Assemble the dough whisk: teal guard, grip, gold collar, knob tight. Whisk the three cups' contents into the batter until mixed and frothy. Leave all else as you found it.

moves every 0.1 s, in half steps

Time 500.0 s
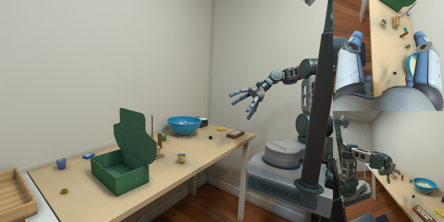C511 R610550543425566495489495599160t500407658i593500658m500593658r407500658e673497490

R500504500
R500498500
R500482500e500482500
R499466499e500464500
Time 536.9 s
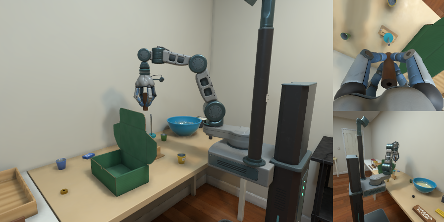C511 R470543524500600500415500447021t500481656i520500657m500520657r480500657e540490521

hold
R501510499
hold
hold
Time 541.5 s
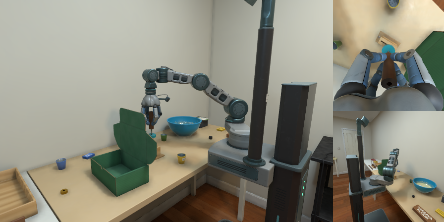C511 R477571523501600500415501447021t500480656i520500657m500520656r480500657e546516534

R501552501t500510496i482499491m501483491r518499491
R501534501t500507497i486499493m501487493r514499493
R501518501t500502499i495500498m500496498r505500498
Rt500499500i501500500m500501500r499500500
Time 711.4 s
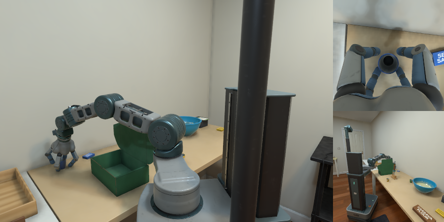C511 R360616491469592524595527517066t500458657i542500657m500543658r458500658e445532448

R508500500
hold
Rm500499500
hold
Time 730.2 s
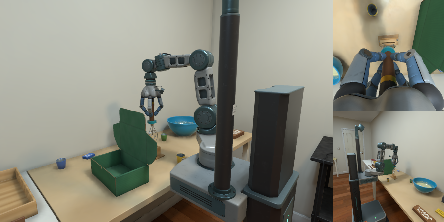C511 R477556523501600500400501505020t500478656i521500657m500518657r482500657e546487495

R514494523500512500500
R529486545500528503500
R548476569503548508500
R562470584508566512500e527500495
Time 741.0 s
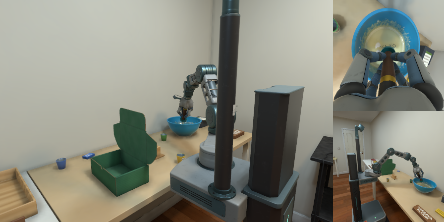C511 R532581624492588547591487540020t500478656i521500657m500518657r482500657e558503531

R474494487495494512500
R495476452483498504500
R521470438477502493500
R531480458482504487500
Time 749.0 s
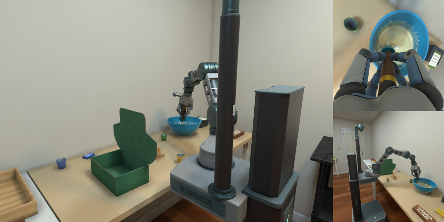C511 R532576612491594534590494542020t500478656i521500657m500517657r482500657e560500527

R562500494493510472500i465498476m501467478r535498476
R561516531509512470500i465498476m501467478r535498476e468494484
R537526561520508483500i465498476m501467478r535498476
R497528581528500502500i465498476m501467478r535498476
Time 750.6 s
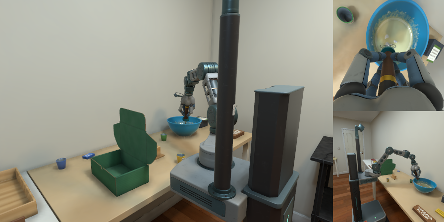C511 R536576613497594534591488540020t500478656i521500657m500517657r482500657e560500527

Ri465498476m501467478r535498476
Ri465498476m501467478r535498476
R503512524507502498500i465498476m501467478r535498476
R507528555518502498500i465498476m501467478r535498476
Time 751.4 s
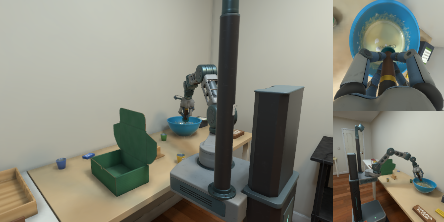C511 R536580621497590544591484539020t500478656i521500657m500517657r482500657e558503531

R485490454480496507500i465497476m501467478r535497476
R496494469486498503500i465497476m501467478r535497475
R507502504499502499500i465497476m501467478r535497475
R516510542514504494500i465497476m501467478r535497475
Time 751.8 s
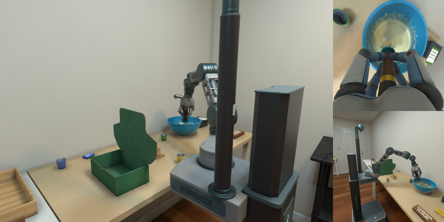C511 R535579617496592539591487540020t500478656i521500657m500517657r482500657e559501529

R520514564522504490500i465497476m501467478r535497476
R517516570524504492500i465497475m501467478r535497475
R508510548i465497475m501467478r535497475
R496502513504500501500i465497476m501467478r535497475e489488476
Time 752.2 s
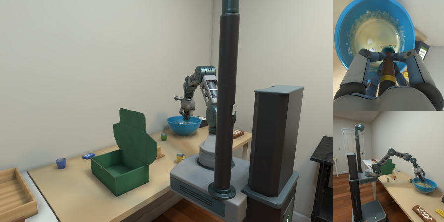C511 R538581628501587550591479536020t500478656i520500657m500517657r482500657e557505533

R485494472492498506500i465497476m501467478r535497475
R480488441478496510500i465497476m501467478r535497475
R482486437475494507500i465497476m501467478r535497475
R489490455479496505500i465497476m501467478r535497475
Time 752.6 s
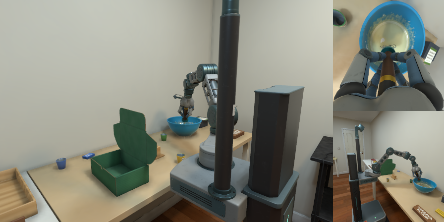C511 R534579616495592539591488540020t500478656i520500657m500517657r482500657e559502529

R501498490493500502500i465497476m501467478r535497475
R513508528510502495500i465497476m501467478r535497475
R518516557519504491500i465497476m501467478r535497475
R517518570524504492500i465497476m501467478r535497475
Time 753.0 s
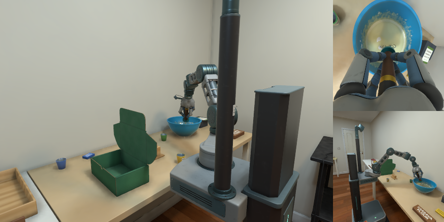C511 R537580622499589545591482538020t500478656i520500657m500517657r482500657e559503530

R510512558518504495500i465497476m501468478r535497475
R498504526507500501500i465497476m501468478r535497475
R485494484495496506500i465497476m501468478r535497475
R479488449482496508500i465497476m501468478r535497475
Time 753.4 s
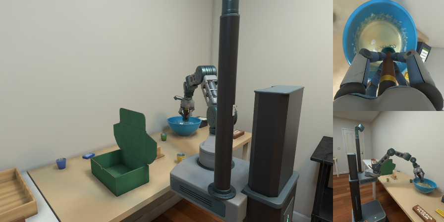C511 R536580624498588547591482538020t500478656i520500657m500517657r482500657e558504532

R482486440476496508500i465497476m501468478r535497475
R486490450478496507500i465497476m501468478r535497475
R499498483490498502500i465497476m501468478r535497475
R509506519506502497500i465497475m501468478r535497475
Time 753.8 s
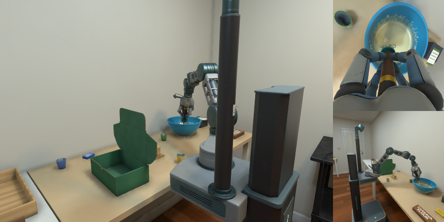C511 R534579615494592538591489541020t500478656i520500657m500517657r482500657e559501528

R518514552517504494500i465497475m501468478r535497475
R520518573524506492500i465497475m501468478r535497475
R514514564521504495500i465497476m501468478r535497475
R500508538513502498500i465497476m501468478r535497475
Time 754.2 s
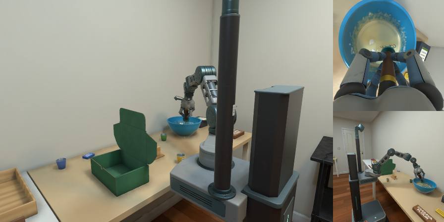C511 R537581627499587550591480536020t500478656i520500657m500517657r482500657e557504532

R491498498500498503500i465497476r535497475
R481490458485496508500i465497476r535497475e499468456
R482486440476496508500i465497476m501468479r535497475
R487486443476496505500i465497476m501468479r535497475
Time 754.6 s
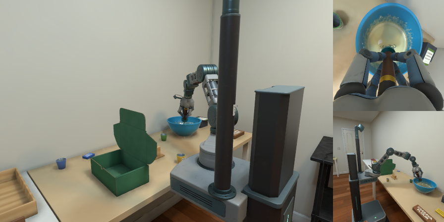C511 R534579618495591541591487540020t500478656i520500657m500517657r482500657e559503530

R487494464483496506500i465497476m501468479r535497475
R485500489493496507500i465497476r535497475
R492506520504498504500i465497476r535497475
R499512548516500501500i465497476m501468479r535497475
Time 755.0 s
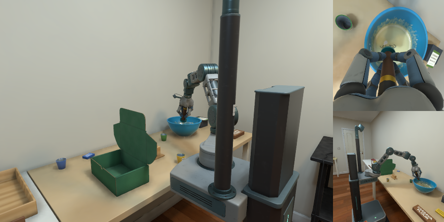C511 R532579617491592539590491542020t500478656i520500657m500517657r482500657e560502529

R501512552517502499500i465497476m501468479r535497475
R499508537511502499500i465497476m501468479r535497475
R490498499500498503500i465497476m501468479r535497475
R483488460485494508500i465497476m501468479r535497475
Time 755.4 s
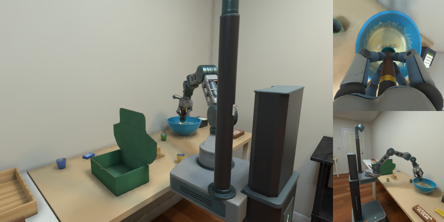C511 R531580621490590543590490542020t500478656i520500657m500517657r482500657e559503531

R491480448480496507500i465497476m501468479r535497475
R504478460485498502500i465497476r535497475
R506486478490500499500i465497476r535497475
Ri465497476r535497475
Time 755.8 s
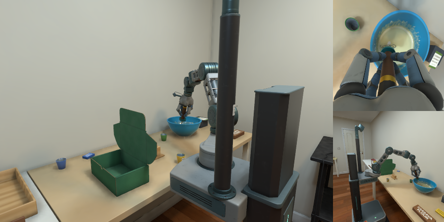C511 R531576612488593534590495543020t500478656i520500657m500517657r482500657e561500527

R502508518504502498500i465497476r535497475
R505520545514502497500i465497476r535497475
R505524554517502496500i465497476r535497475
R504520547514502497500t500521489i465497476r535497475
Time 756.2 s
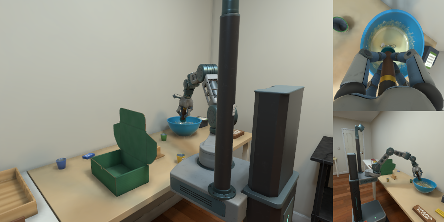C511 R532580620491590542590490541020t500478656i520500657m500517657r482500657e560502530

R496506516504500501500i465497476r535497475
R488492478492498506500i465497476r535497475
R490482458485496505500i465497476r535497475
R503480462486498501500i465497476r535497475
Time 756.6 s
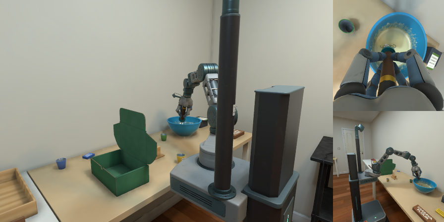C511 R530578615488592537590494543020t500478656i520500657m500517657r482500657e560501529

R509486478489500498500i465497476r535497475
Ri465497476r535497475
R502506513503500500500i465497476r535497475
R499518531510502501500i465497476r535497475
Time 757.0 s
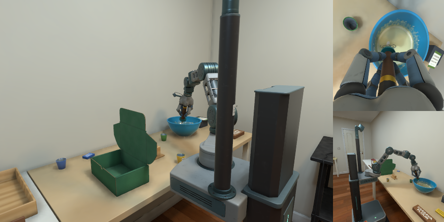C511 R531577614489592536590494543020t500478656i520500657m500517657r482500657e560500528

R499522545514502499500i465497476r535497475
R501522552515502498500i465497476r535497475e480500492
R496510529508500500500i465497476r535497475e486492482
R488496489496498504500i465497476r535497475
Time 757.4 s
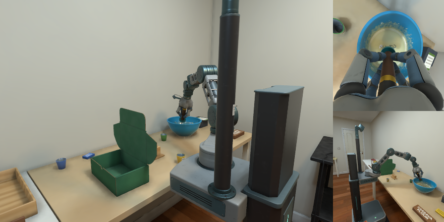C511 R531580621489590543590491542020t500478656i520500657m500517657r482500657e560504531

R490482464487496505500i465497476r535497475
R500480459485498502500i465497476r535497475
R509484473487500499500i465497476r535497475
R509492490i465497476r535497475
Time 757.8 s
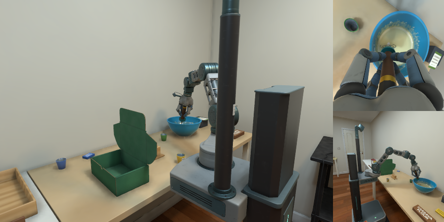C511 R531576613488593535590495543020t500478656i520500657m500517657r482500657e561501528

R503504508501500499500i465497476r535497475
R498516528508500500500i465497476r535497475
R498522544514502499500i465497476r535497475
R503522557518504498500i465497476r535497475
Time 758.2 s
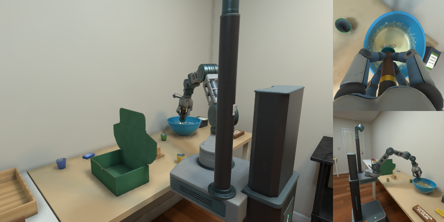C511 R531579619489590541590492542020t500478656i520500657m500517657r482500657e560502529

R502512537i465497476r535497475
R494498497497498503500i465497476r535497475
R497484462486498501500i465497476r536497475
R515474446480500495500i465497476r536497475
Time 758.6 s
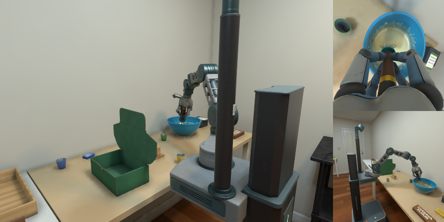C511 R531578616490592539590492542020t500478656i520500657m500517657r482500657e560502529

R525478458483504489500i465497476r536497475
R529488480490506488500i465497476r536497475
R520498499495504490500i465497476r536497475
Ri465497476r536497475
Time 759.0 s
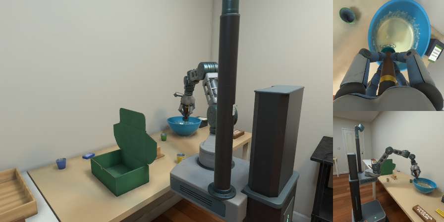C511 R536576612497594533591489540020t500478656i520500657m500517657r482500657e560500527

Ri465497476r536497475
Ri465497476r536497475
Ri465497476r536497475
R500506508501500499500i465497476r536497475
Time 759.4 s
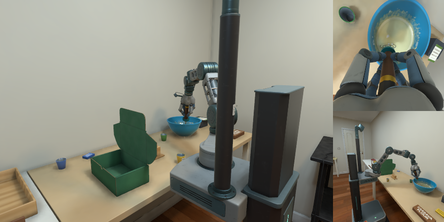C511 R536576612497594533591489540020t500478656i520500657m500517657r482500657e559500527

R504518528510502498500i465497476r536497475
R506526544514502497500i465497476r536497475
R502518537511500499500i465497476r536497475
R496502513504498501500i465497476r536497475
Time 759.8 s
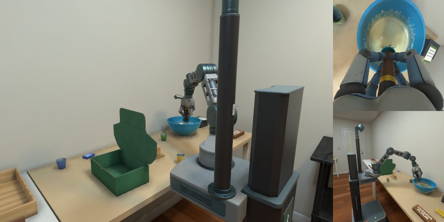C511 R537579618498592540591485539020t500478656i520500657m500517657r482500657e558502529

R489482474490496505500i465496476r536497475
R485476451480496507500i465496476r536497475
R491482462483498506500i465496476r536496475
R500498492493500502500i465496476r536496475
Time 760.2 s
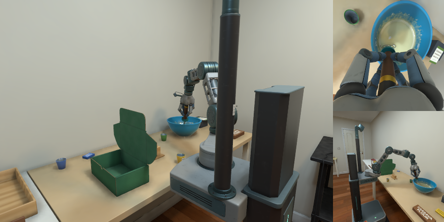C511 R535575610494595531591492542020t500478656i520500657m500517657r482500657e560499527

R512512522507502495500i465496476r536496475
R518522543515504492500i465496476r536496475
R518524557519504491500i465496476r536496475
R513520560520504493500i465496476r536496475e478504494
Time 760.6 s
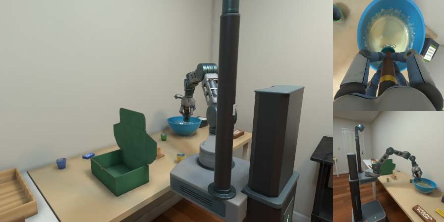C511 R538579619500591541591483538020t500478656i520500657m500517657r482500657e558501529

R501510531510502498500i465496476r536496475
R492494490497498503500i465496476r536496475
R484478453482496508500i465496476r536496475
R480474439475496510500i465496476r536496475
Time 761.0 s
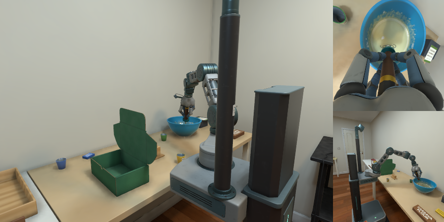C511 R536577614497593536591487540020t500478656i520500657m500517657r482500657e559501528

R487482461482496508500i465496476m500469480r536496475
R497496489493498502500i465496476r536496475
R506510514503502497500i465496476r536496475
R513518531508504494500i465496476r536496475
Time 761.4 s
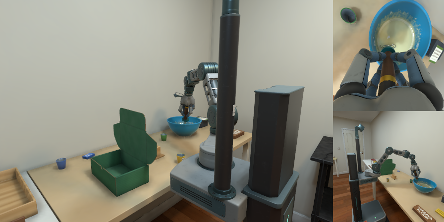C511 R536577612496594534591489540020t500478656i520500657m500517657r482500657e560500527

R516522550518504492500i465496476r536496475
R515522560522504493500i465496476r536496475
R503512538i465496476r536496475
R493498505500498503500i465496476r536496475
